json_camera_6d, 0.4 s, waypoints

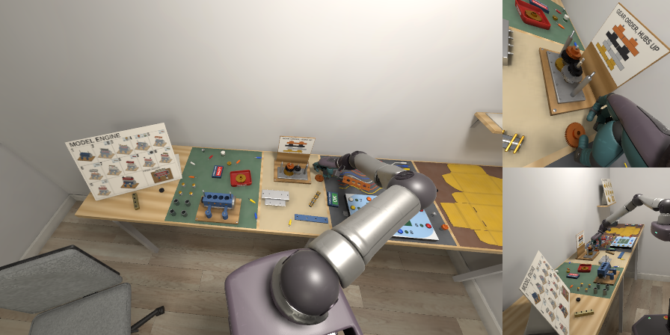R 365 36 1054, -2 62 79, -65 -60 46, 14, tips 17 26 107, 18 68 108, 7 43 74, -10 40 66, -21 39 60. Base. Camera 879, 0 -63 -78
{"arm": {"position": [0.365, 0.036, 1.054], "rotation": [-0.758, 0.503, -0.416, -0.652, -0.604, 0.457], "gripper": 0.014, "thumb": [0.017, 0.026, 0.107], "index": [0.018, 0.068, 0.108], "middle": [0.007, 0.043, 0.074], "ring": [-0.010, 0.040, 0.066], "little": [-0.021, 0.039, 0.060]}, "base": [0.000, 0.000, 0.000]}

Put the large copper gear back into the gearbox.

{"arm": {"position": [0.366, 0.056, 1.078], "rotation": [-0.758, 0.505, -0.413, -0.652, -0.604, 0.459], "gripper": 0.015, "thumb": [0.017, 0.026, 0.107], "index": [0.018, 0.068, 0.108], "middle": [0.007, 0.044, 0.073], "ring": [-0.010, 0.040, 0.066], "little": [-0.021, 0.039, 0.060]}, "base": [0.000, 0.000, 0.000]}
